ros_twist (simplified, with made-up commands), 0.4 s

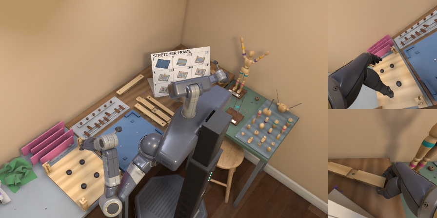R 175 -774 15, 46 -24 -85, -48 -88 -2, 17, tips 14 25 124, 14 70 125, 6 45 63, -10 42 56, -22 42 51. L 348 320 203, 0 0 -100, -100 0 0, 96, tips 15 12 123, 21 -106 124, 4 -106 125, -13 -107 122, -28 -104 102. Base. Camera -335 904 1571, 32 -57 -76, -82 -57 9

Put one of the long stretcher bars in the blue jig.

right_twist: {linear: {x: -0.086, y: 0.127, z: 0.001}, angular: {x: 0.37, y: 0.52, z: -0.39}}
right_gripper: {position: 0.002}
right_thumb: {thumb_x: 0.000, thumb_y: 0.000, thumb_z: 0.000}
right_index: {index_x: 0.000, index_y: 0.000, index_z: 0.000}
right_middle: {middle_x: 0.000, middle_y: 0.000, middle_z: 0.000}
right_ring: {ring_x: 0.000, ring_y: 0.000, ring_z: 0.000}
right_little: {little_x: 0.000, little_y: 0.000, little_z: 0.000}
left_twist: {linear: {x: 0.000, y: 0.001, z: 0.000}, angular: {x: 0.00, y: 0.00, z: 0.00}}
left_gripper: {position: 0.096}
left_thumb: {thumb_x: 0.000, thumb_y: 0.000, thumb_z: 0.000}
left_index: {index_x: 0.000, index_y: 0.000, index_z: 0.000}
left_middle: {middle_x: 0.000, middle_y: 0.000, middle_z: 0.000}
left_ring: {ring_x: 0.000, ring_y: 0.000, ring_z: 0.000}
left_little: {little_x: 0.000, little_y: 0.000, little_z: 0.000}
cmd_vel: {linear: {x: 0.000, y: 0.000}, angular: {z: 0.000}}
